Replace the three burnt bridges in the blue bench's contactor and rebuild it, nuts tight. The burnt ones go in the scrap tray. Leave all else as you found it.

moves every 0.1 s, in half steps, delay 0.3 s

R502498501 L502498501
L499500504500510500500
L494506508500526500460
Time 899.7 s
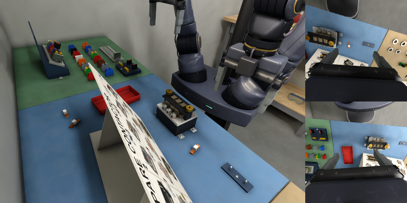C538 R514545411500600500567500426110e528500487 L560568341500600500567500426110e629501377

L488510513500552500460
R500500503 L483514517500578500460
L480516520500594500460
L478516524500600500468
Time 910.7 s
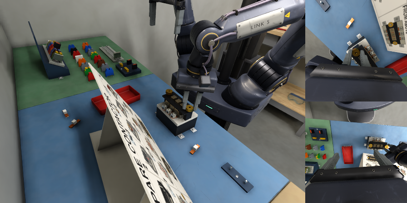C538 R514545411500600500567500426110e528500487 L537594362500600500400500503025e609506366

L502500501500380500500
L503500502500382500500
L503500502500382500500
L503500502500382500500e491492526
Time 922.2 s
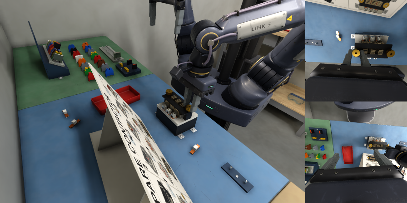C538 R514545411500600500567500426110e528500487 L537594362500600500443500582025e610508362

L500500503500380500500
L500500503500382500500
L500500503500380500500
L500500503500382500500
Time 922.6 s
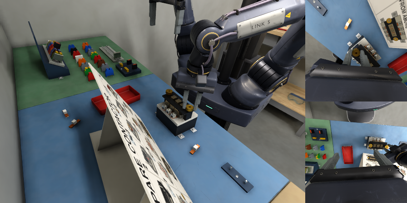C538 R514545411500600500567500426110e528500487 L537593362500600500401500515025e610506365

L503500502500380500500
L502500504500380500500
L502500504500382500500
L502500504500380500500
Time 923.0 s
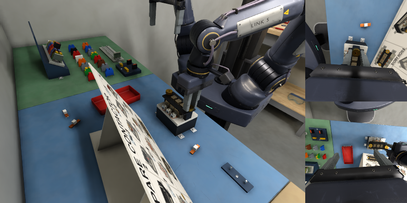C538 R514545411500600500567500426110e528500487 L536593362500600500426500432025e608505369

L502500504500380500500
L502500504500382500500
L502500504500380500500
L502500504502382501500
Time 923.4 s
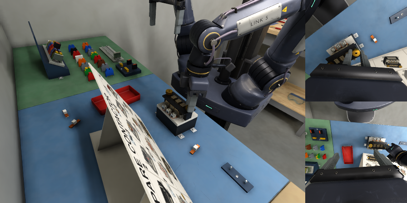C538 R514545411500600500567500426110e528500487 L536593362500600500506500400025e607503373

L502500504502382501500
L502500504500384500500
L502500504501382498500e488494526
L502500504502380501500
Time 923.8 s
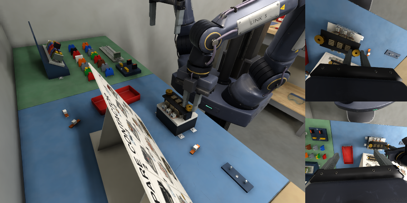C538 R514545411500600500567500426110e528500487 L536593362500600500582500443025e606502377

L502500504502380501500
L502500504500382500500
L502498504500384500500
L502498504500398500500
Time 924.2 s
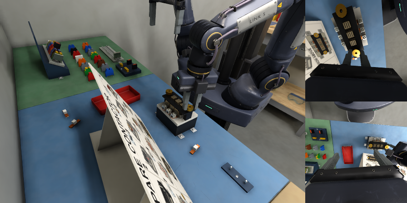C538 R514545411500600500567500426110e528500487 L537593362500600500596500527025e604500382

L502500504502418501510
L500500503502454501509
L500500503500490500500
L500500503500532500500
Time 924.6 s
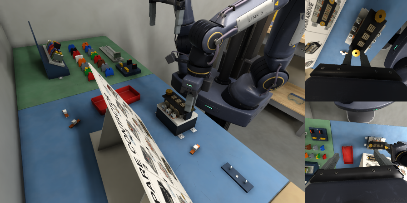C538 R514545411500600500567500426110e528500487 L537593362500600500547500588025e603500387

L502498501500564500500
L503498500500592500500
L502498501500610500500
L502498501500616500500
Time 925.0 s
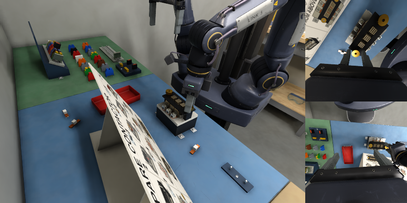C538 R514545411500600500567500426110e528500487 L536594362500600500550500587034e602500387

L502498501500620500500
L502500501500618500500
L502500501500618500500
L502498501500618500500
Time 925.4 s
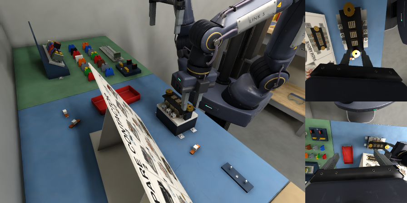C538 R514545411500600500567500426110e528500487 L536593362500600500597500523034e604500383

L502498501500618500500
L502500501500616500500
L502500501500618500500
L502498501500620500500
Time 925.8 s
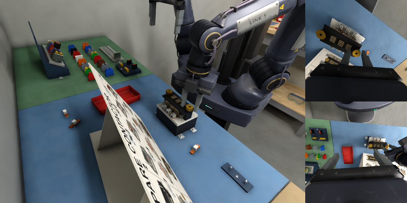C538 R514545411500600500567500426110e528500487 L536593362500600501579500438034e606501378

L503498500499618502500
L502498501499616502500
L502500501500618500500
L502500501500618500500
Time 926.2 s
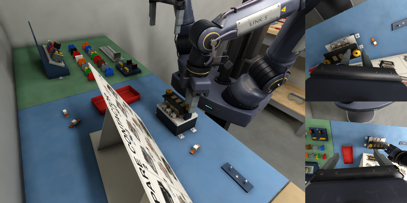C538 R514545411500600500567500426110e528500487 L536593362500600500501500400034e607503374

L502498501500618500500
L502498501500618500500
L502500501500618500500
L502500501500618500500
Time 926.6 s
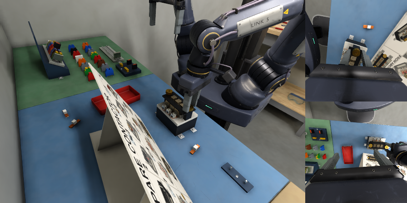C538 R514545411500600500567500426110e528500487 L536593362500600500423500436034e608504370

L502500501500618500500
L502498501499618502500
L502498501499616502486
L502498501500602500500
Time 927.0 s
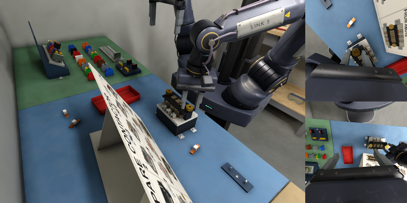C538 R514545411500600500567500426110e528500487 L537593362500600500402500520034e609506366

L502500501500580500500
L502500501500546500500
hold
hold
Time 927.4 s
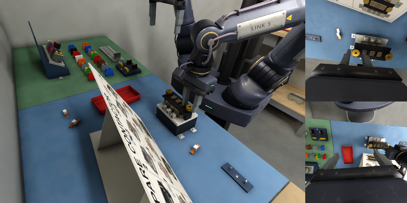C538 R514545411500600500567500426110e528500487 L536593362500600500446500584032e610508362

hold
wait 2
L500498503500468500500
L500498503500432500500
L500498503500406500500
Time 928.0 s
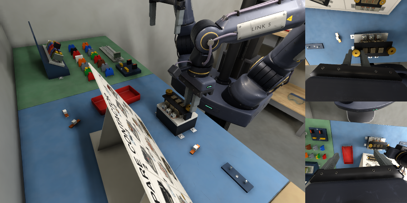C538 R514545411500600500567500426110e528500487 L537593362500600500458500591024e611509361

L500498503500390500500
L500498503499382502500
L500498503499382502500
L500498503500382500500
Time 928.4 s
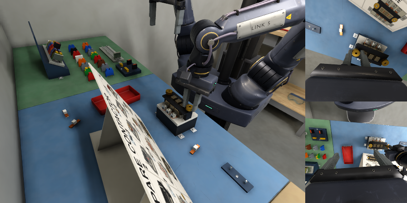C538 R514545411500600500567500426110e528500487 L537593362500600500417500556024e610508363

L500498503500382500500
L502498501500382500500
L503498502500380500500
L503498502500382500500
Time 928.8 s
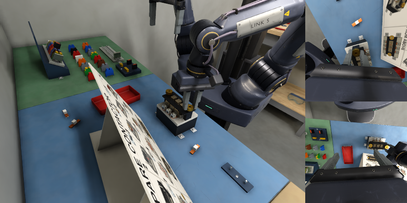C538 R514545411500600500567500426110e528500487 L537593362500600500404500471023e609505367

L502498504500382500500
L502498504500382500500
L502498504500380500500
L502496504500382500500
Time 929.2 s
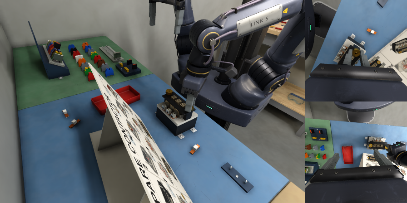C538 R514545411500600500567500426110e528500487 L536593362500600500462500407023e608504371

L502496504500380500500
L502496504500380500500
L502496504500380500500
L502496504500380500500
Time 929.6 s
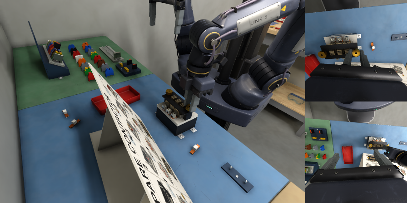C538 R514545411500600500567500426110e528500487 L536593362500600500549500413023e607502375

L502496504500384500500
L502498504500380500500e488492526
L502498504500382500500
L502498504500382500500
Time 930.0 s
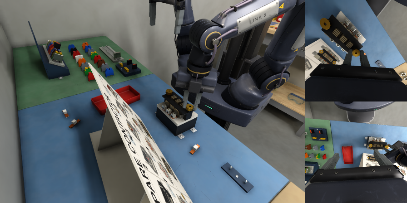C538 R514545411500600500567500426110e528500487 L537593362500600500599500484023e606501379

L500498503502384501500
L500498503502398501500
L500498503500418500500
L500498503500454500500
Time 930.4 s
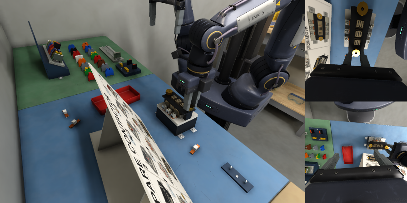C538 R514545411500600500567500426110e528499487 L537593362500600500575500566023e604500384

hold
hold
L500500503500500500500
hold
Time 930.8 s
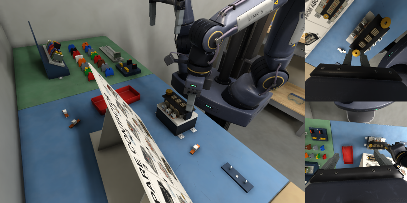C538 R514545411500600500567500426110e528499487 L537593362500600500534500594023e602499388

hold
R504512495500516500500 L502482501
R506528485500534500460 L503468500500506500500
R511544471500558500460 L503472485500524500500
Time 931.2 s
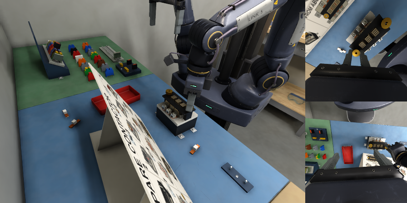C538 R514545411500600500567500426110e528499487 L537593362500600500534500594023e602499388

R514556461500582500460 L505486466500544500500
R517564453499594502500 L508504444500568500500
R517564453499596502500 L508518431500588500500
R518566451500600500460 L508530424500598500500
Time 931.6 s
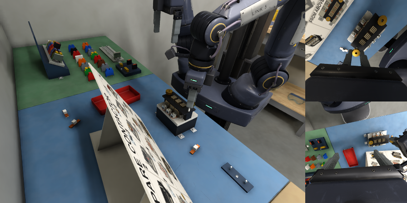C538 R515552407500600500538500408110e528499484 L537588360500600500546500589023e604499387

R515564452498600499460 L508534424499600502500
R517566453499600502468 L509536423499602502500
R516564457499594502500 L509536425500600500500
R513564465499578502500 L509536425500600500500
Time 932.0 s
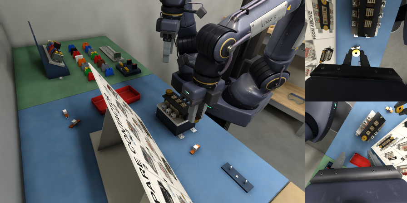C538 R518567396500600501466501406070e527500474 L538593345500600500590500543023e602502379

R508558476500556500500 L509534430500594500500
R507542487498530499500 L507534443499578502500
R502526497497512500500 L505534459499558502500
R500512503 L502524480497532500500
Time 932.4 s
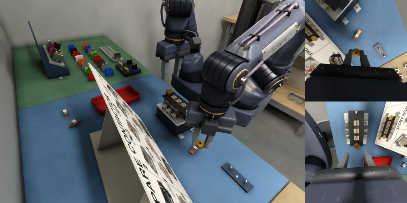C538 R521581387500600501417500444039e529501463 L540601328500600501595500470023e599507368

L502514494498512499500
hold
hold
hold
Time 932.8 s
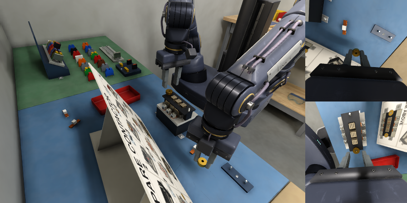C538 R522587386500600500412500453038e529502459 L541608320500600500578500438023e597512361

L500498503
hold
R500498503 L499498504
hold
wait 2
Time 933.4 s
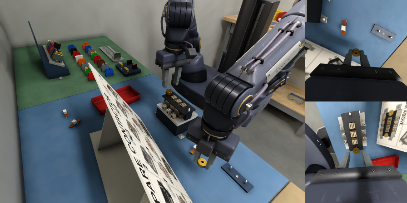C538 R522587386500600500412500452038e529502459 L541608320500600500578500438023e597512360

R500512503 L500514500
R500524503 L500532500
R500528503 L502538501
R502524501 L502534501
R502518501 L502526501
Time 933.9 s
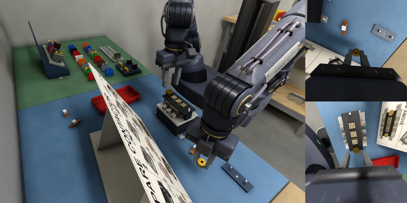C538 R522588386500600500412500452038e529502459 L540609320500600500578500437023e596513360

R500512503500500500476 L500514503
R500506503 L500504503
R500502503500496500500 L500502503499500502514
R502500501500486500500
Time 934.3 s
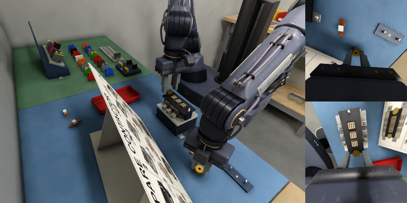C538 R522593386500600500412500452038e528502457 L540617320501600500578500438023e594515358

R502500501500468500500 L502498501500500500500
R502500501500434500500
R502500501500404500500
R503500502501390498500
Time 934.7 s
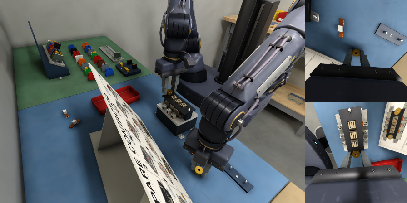C538 R521594386500600500414500448026e528503457 L540618320500600500578500438023e594515358

R503500502501388498500
R502500504501386498500
R502500504501386498500e468514504
R502500504501388498500
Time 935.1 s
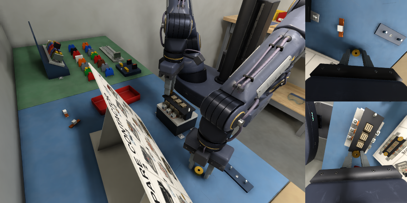C538 R521594386499600500462500408025e524504458 L540618320500600500578500438037e594516358

R502498504500386500500 L500498503
R502498504500386500500
R502498504502384501500
R502498504502386501500
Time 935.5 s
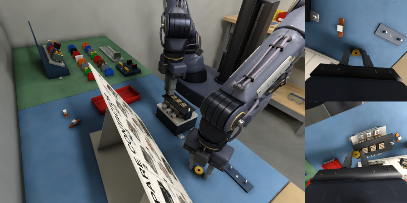C538 R521594385500600500544500410025e518506459 L540618320500600500578500438037e594516358

R502498504502386501500
R501498506502386501500e468520499
R501498506502386501500
R501498506502386501500
